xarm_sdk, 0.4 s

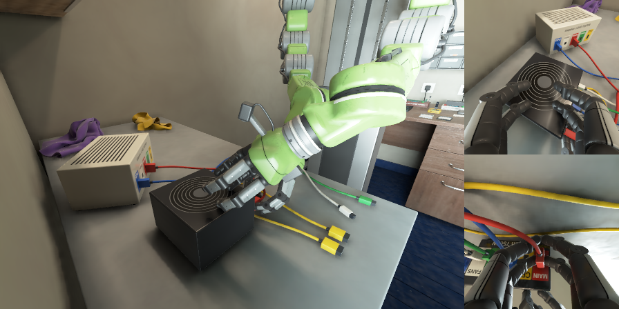R 620 86 36, 65 -4 -75, -3 100 -7, 0, tips 18 -8 146, 18 8 147, -18 9 142, -18 -13 144. L 707 70 117, 38 -67 -63, -87 -49 0, 36, tips 19 26 146, 18 -26 147, -18 -25 147, -18 27 146. Base. Camera 913 319 325, -62 -66 -41, -72 69 -2
right.set_servo_cartesian([620.0, 86.0, 36.1, -174.3, 40.7, -174.7])
right.set_gripper_position(2)
right.move_thumb(18.2, -8.2, 146.4)
right.move_index(18.4, 8.1, 146.9)
right.move_middle(-18.4, 9.3, 142.4)
right.move_ring(-18.4, -13.1, 144.4)
left.set_servo_cartesian([706.5, 69.7, 117.0, -179.8, -50.7, -60.8])
left.set_gripper_position(245)
left.move_thumb(18.7, 26.2, 146.3)
left.move_index(18.4, -26.1, 146.6)
left.move_middle(-18.4, -25.1, 146.5)
left.move_ring(-18.4, 26.6, 146.4)
base.move(0.0, 0.0, 0.0)

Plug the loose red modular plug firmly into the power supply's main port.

right.set_servo_cartesian([623.3, 86.8, 36.4, -175.0, 37.8, -175.6])
right.move_middle(-18.4, -5.4, 134.6)
right.move_ring(-18.4, 4.8, 136.3)
left.set_servo_cartesian([704.0, 68.4, 100.5, -180.0, -50.2, -60.7])
left.set_gripper_position(244)
left.move_thumb(18.7, 26.8, 146.3)
left.move_index(18.4, -26.7, 146.5)
left.move_middle(-18.4, -34.2, 148.4)
left.move_ring(-18.4, 28.0, 148.3)
base.move(0.1, 0.0, 0.0)
